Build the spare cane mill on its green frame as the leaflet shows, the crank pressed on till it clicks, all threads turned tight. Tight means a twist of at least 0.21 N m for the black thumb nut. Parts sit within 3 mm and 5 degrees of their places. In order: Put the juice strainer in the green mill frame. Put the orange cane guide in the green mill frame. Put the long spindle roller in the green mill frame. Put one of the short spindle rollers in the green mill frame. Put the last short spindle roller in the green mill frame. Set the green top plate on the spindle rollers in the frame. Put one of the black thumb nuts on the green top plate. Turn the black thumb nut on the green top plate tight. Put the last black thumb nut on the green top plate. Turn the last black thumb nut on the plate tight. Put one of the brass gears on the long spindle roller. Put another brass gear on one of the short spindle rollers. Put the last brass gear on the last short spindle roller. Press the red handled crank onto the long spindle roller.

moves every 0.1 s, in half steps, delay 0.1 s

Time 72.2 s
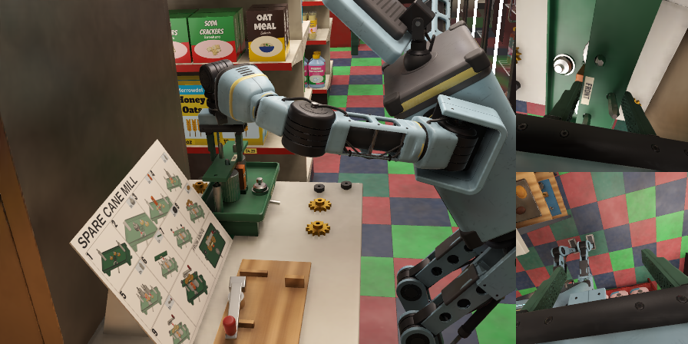C526 R567616692499600500517500599110e634577726 L470652581501600499401501516058e518612524

L500500498512500500500
L504500499
hold
L498500502
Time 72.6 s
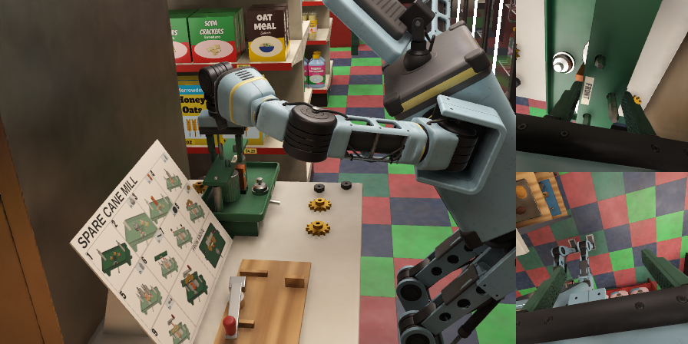C526 R567615692499600500517500599110e634577726 L470653581501600506401500516058e519613521

hold
L500498498
L502498498
L502498502
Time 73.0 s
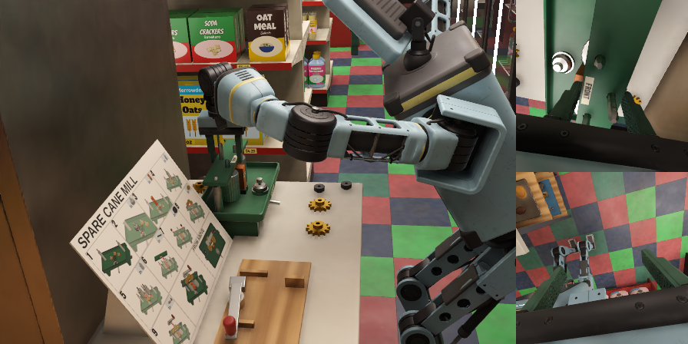C526 R567616692499600500517500599110e634577726 L469653581501600505401500516058e518613521

L500498502
L498498500
L500500498
hold
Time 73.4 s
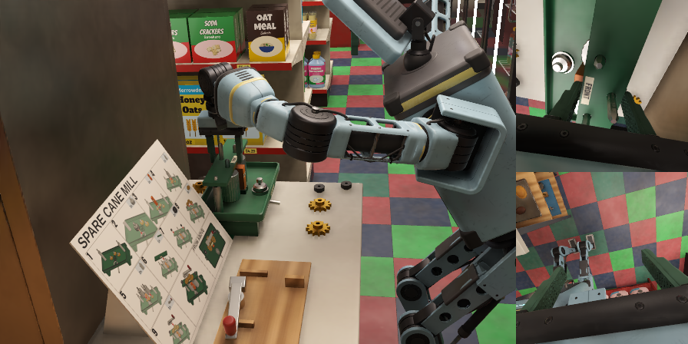C526 R567616692499600500517500599110e634577726 L469653581501600505401500516058e518613521

L504500499
L502502502
L500504500
L500504500
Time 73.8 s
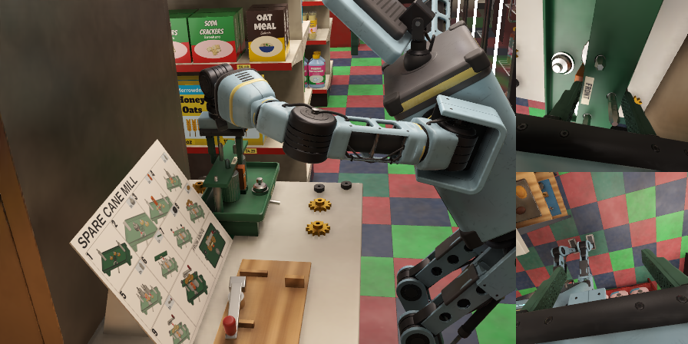C526 R567616692499600500517500599110e634577726 L470654581501600505401500516058e518614520

L500502500
hold
hold
L500498500500500500500
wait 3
L500500500500500500510
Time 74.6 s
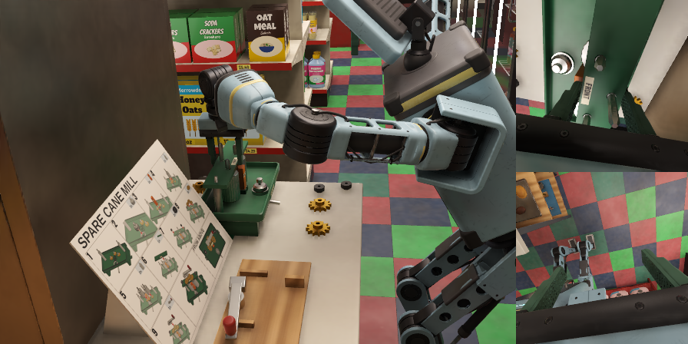C526 R567616692499600500517500599110e634577726 L470655581501600506401500516058e518614520

hold
hold
hold
L500494500
L500478500
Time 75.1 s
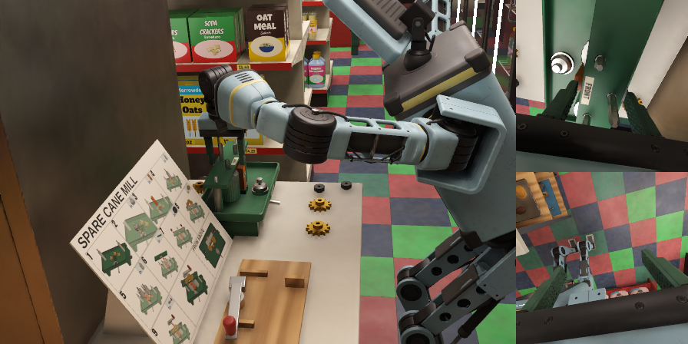C526 R567616692499600500517500599110e634577726 L470654581501600506401500516068e518614520

L495460497500500500496
L489444492
L493434493500500500497
L513434506
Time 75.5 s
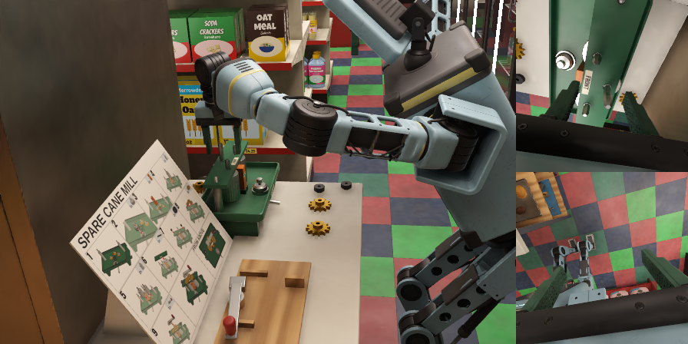C526 R567616692499600500517500599110e634577726 L468643580501600506401500516061e519609523

L538452520
L563488536
L578516546500500500497
L585526551500502500500
